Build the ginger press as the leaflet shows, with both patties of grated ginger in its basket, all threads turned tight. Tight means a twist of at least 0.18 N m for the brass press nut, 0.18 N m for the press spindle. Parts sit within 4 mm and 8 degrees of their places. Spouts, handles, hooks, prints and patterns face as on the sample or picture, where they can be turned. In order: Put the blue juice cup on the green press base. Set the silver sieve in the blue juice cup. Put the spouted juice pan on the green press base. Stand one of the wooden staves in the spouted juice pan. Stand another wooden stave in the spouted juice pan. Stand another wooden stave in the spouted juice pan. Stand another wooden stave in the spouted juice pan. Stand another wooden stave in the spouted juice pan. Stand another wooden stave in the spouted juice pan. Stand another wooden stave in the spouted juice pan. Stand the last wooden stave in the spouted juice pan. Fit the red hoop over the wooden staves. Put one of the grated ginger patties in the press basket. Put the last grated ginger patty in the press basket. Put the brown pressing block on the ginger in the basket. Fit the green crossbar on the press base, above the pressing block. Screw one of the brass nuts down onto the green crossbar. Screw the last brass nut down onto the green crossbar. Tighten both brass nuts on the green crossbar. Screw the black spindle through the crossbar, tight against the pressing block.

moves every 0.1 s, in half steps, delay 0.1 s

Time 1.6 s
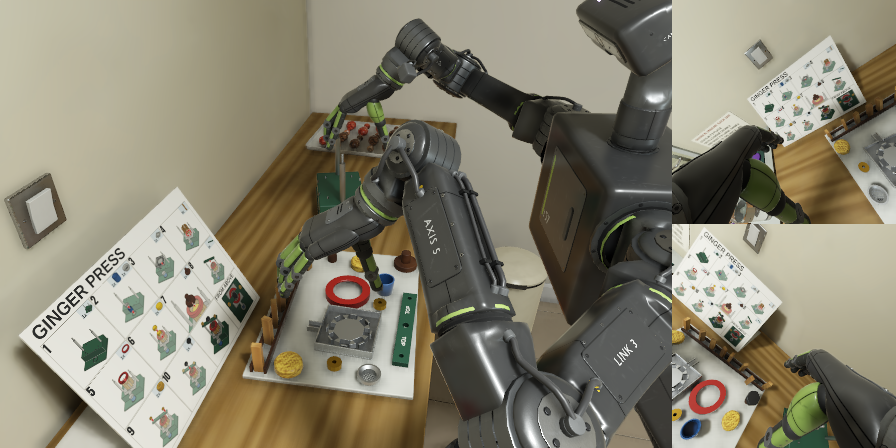C532 R513601486499600500400499509096t515488623i521606624m504606625r487607622l472604602e572584545 L502606383499600500600501491096t515512623i521394624m504394625r487393622l472396602e545591314

hold
hold
hold
hold
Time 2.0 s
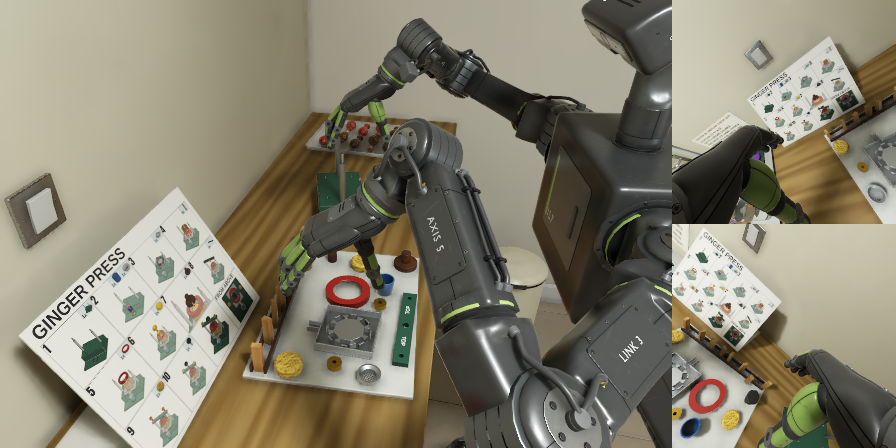C532 R512601486500600500400500509096t515488623i521606624m504606625r487607622l472604602e572584545 L501606383500600500600500492096t515512623i521394624m504394625r487393622l472396602e544592314

hold
hold
hold
R501500497
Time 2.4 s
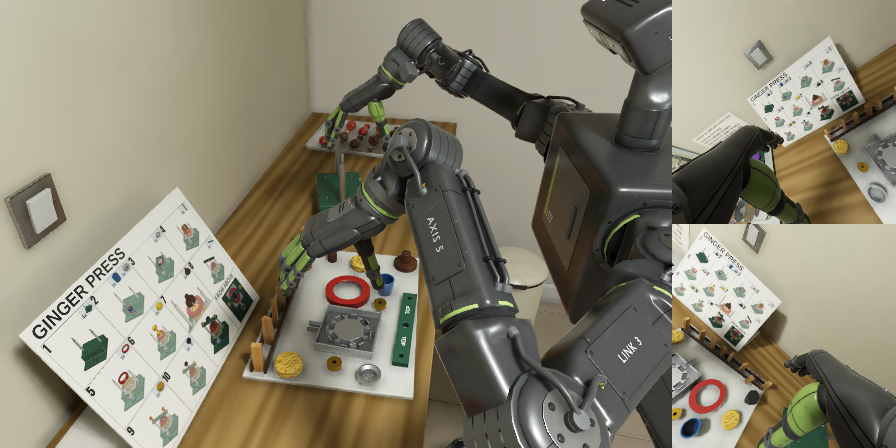C532 R513601486499600500400499509096t515488623i521606624m504606625r487607622l472604602e572584545 L502606383499600500600501491096t515512623i521394624m504394625r487393622l472396602e544592314

R501502493495500498500
R502506486489500496500
R504508478482502496500
R505512466475504495500e501508502
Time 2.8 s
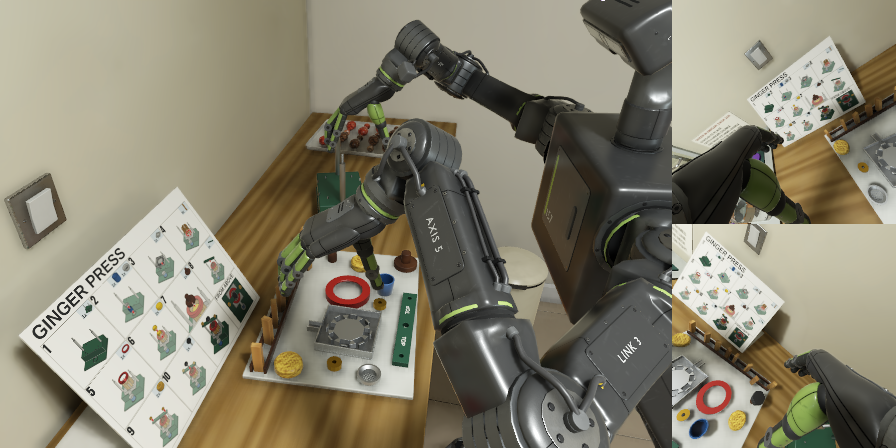C532 R512603483502600492400502509096t515488623i521606624m504606625r487607622l472604602e572585545 L501606383499600500600501491096t515512623i521394624m504394625r487393622l472396602e544592314

R508514458466504490500e504508503
R510516448460506487500e504510504
R512514440452510482500e501512502
R514510435444514477500e504518504
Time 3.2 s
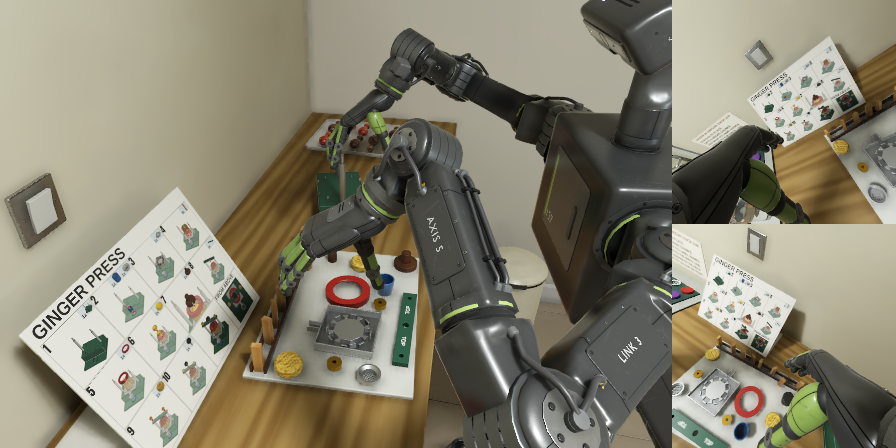C532 R515606470511592463402516511096t515488623i521606624m504606625r487607622l472604602e572587546 L501606383499600500600501491096t515512623i521394624m504394625r487393622l472396602e544592314

R515502432437518474500e507520505
R516492429431522466500e506516504
R514482430427526458500e504520503
R509472437424530451500e506524504
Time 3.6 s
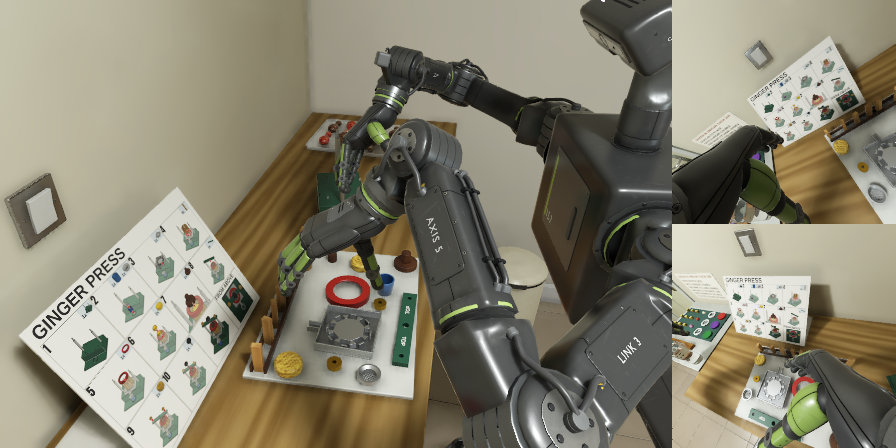C532 R518604454521557421412547511096t515488623i521606624m504606625r487607622l472604602e574591547 L501606383499600500600501491096t515512623i521394624m504394625r487393622l472396602e544592314

R500462446419534442500e508522507
R488454459415540433500e513522507
R476450474411542426500e512526505
R459450494410544420500e512524505
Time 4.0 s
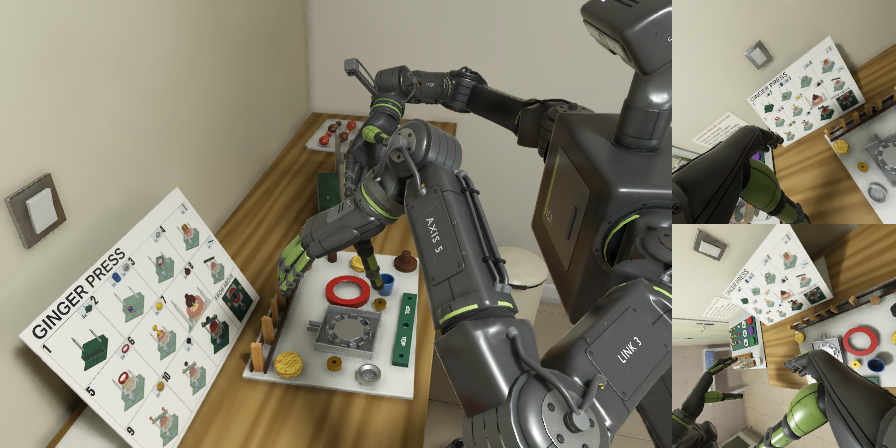C532 R515592443506490401447584488096t515488623i521606624m504606625r487607622l472604602e576596548 L501606383499600500600501491096t515512623i521394624m504394625r487393622l472396602e544592314

R443458516408546412500
R430466535406548407500
R423472548405546405500
R425476551404540408500
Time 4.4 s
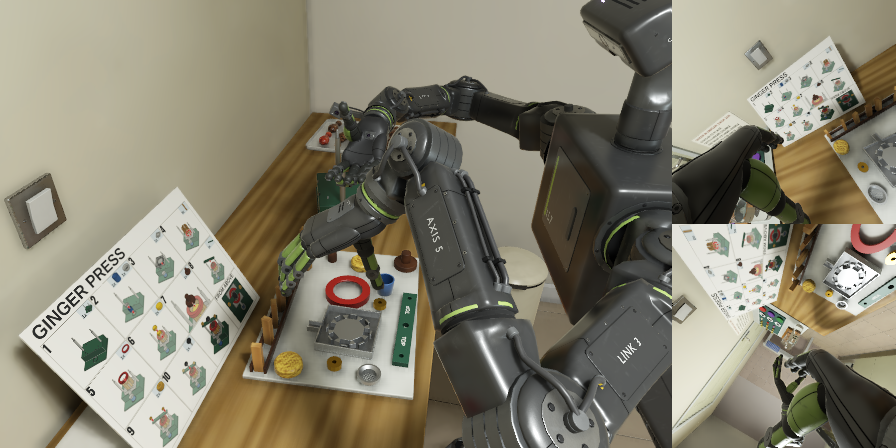C532 R497582451449444435495577437096t515488623i521606624m504606625r487607622l472604602e578601549 L501606383499600500600501491096t515512623i521394624m504394625r487393622l472396602e544592315

R431478549404536412500
R441478539407530419500
R453484526412526424500
R461498520416524424500e472492485
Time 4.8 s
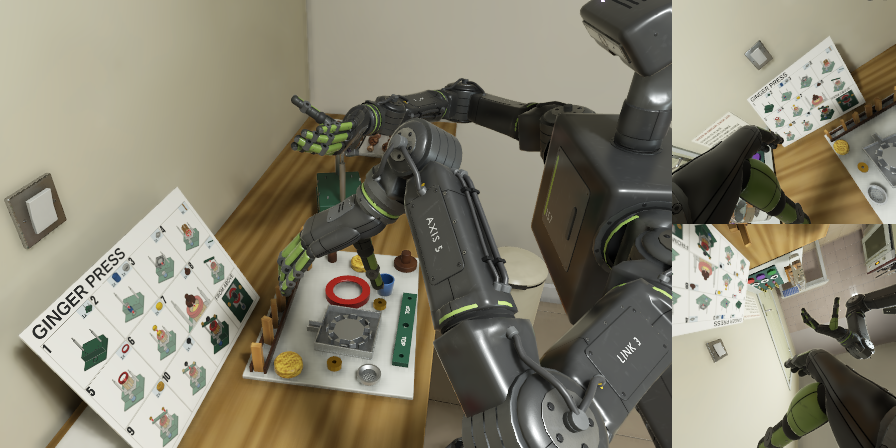C532 R482579462407465488508515401096t515488623i521606624m504606625r487607622l472604602e575601547 L501606383499600500600501491096t515512623i521394624m504394625r487393622l472396602e544592315

R470514515422522425500e471494483
R481530507428522424500e476490488
R492544502435522425500e474488484
R503550496441524427500e474488484
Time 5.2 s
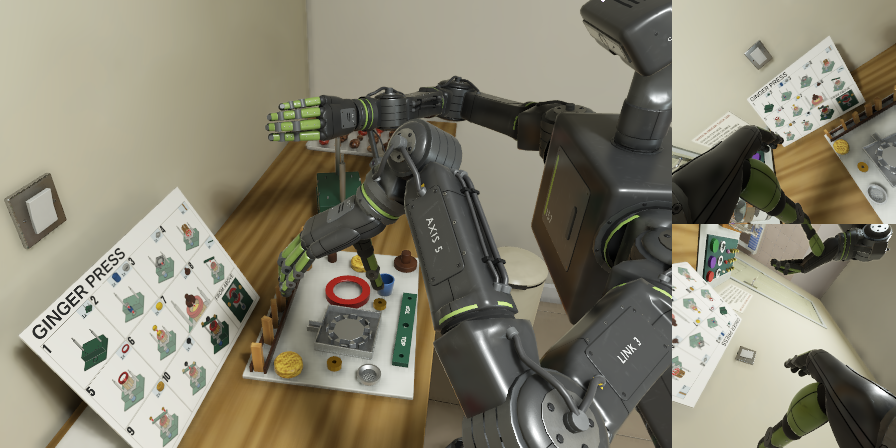C532 R476588465403522509483462409096t515488623i521606624m504606625r487607622l472604602e570598544 L501605383499600500600501491096t515512623i521394624m504394625r487393622l472396602e545591314

R514562493445526427500e478486487
R524560494451528431500e481486489
R530560498458530431500e479486486
R538562503464534433500e483488488 Le500502500
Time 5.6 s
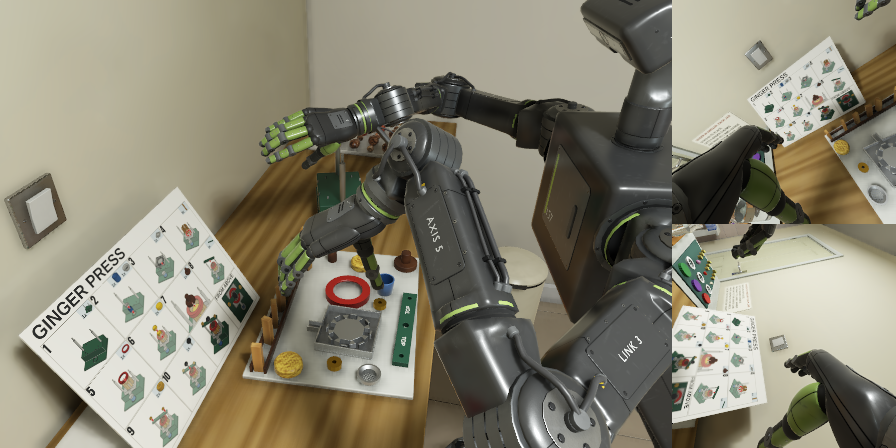C532 R481604464432573508442453434096t515488623i521606624m504606625r487607622l472604602e565596542 L501606383500600500600501491096t515512623i521394624m504394625r487393622l472396602e545592314

R541552506469536439500
R543550510474536444500e487490493
R541540510480534452500
R539532511485532458500
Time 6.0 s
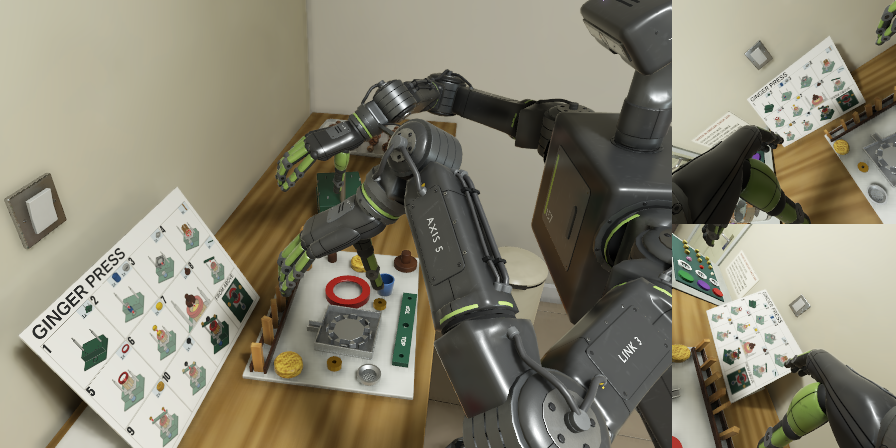C532 R491616466470595504411474462096t515488623i521606624m504606625r487607622l472604602e563594540 L501606383499600500600501491096t515512623i521394624m504394625r487393622l472396602e545591314

R539524510488528463500e494488492
R534518510492524471500
R529514508494520476500
R523510506497516481500
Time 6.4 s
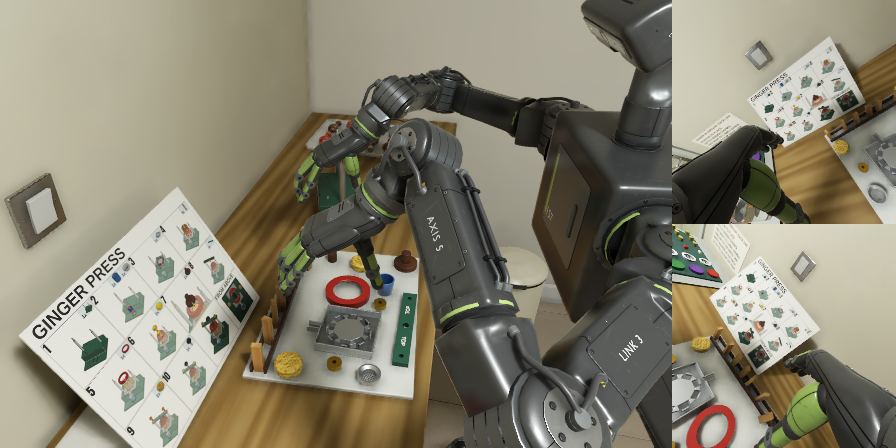C532 R499621468494600501402494481096t515488623i521606624m504606625r487607622l472604602e562592539 L501606383499600500600501491096t515512623i521394624m504394625r487393622l472396602e545591314

R518504504498510487500
R510502502499506494500
hold
R503498501
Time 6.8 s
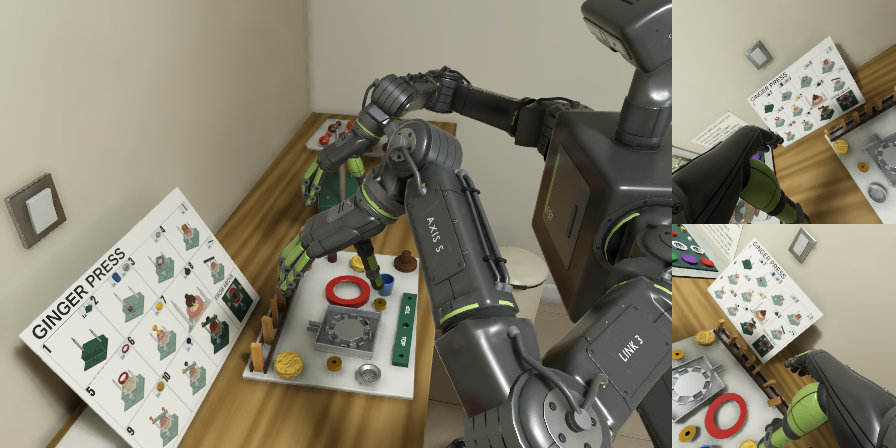C532 R502622468500600500401500487096t515488623i521606624m504606625r487607622l472604602e561592538 L501606383499600500600501491096t515512623i521394624m504394625r487393622l472396602e545591314

hold
hold
hold
hold
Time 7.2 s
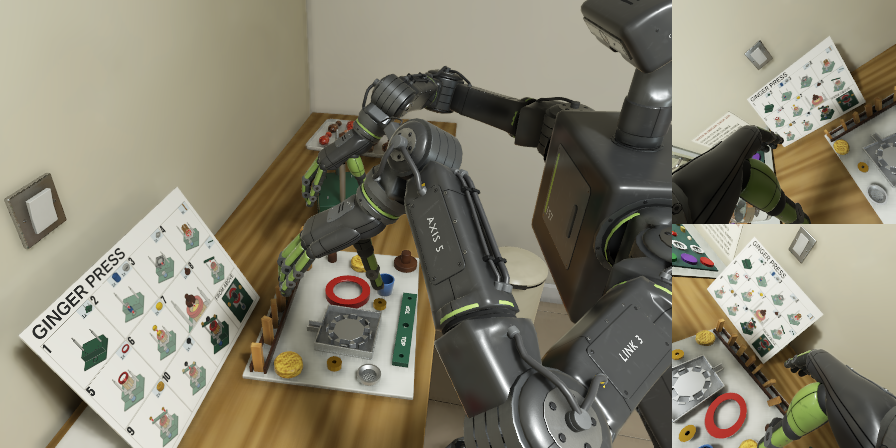C532 R502622468500600500401500487096t515488623i521606624m504606625r487607622l472604602e561592538 L501606383499600500600501491096t515512623i521394624m504394625r487393622l472396602e545591314

hold
R504496500
hold
hold
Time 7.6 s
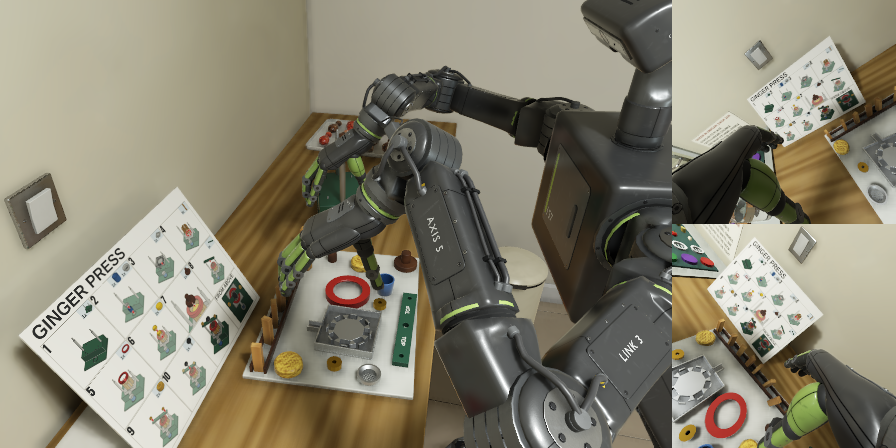C532 R502622468500600500401500487096t515488623i521606624m504606625r487607622l472604602e562592539 L501606383499600500600501491096t515512623i521394624m504394625r487393622l472396602e545591314

hold
R502498499
Ri501500500r500492501l500499501
Ri502500500m501500500r500462496l502480507
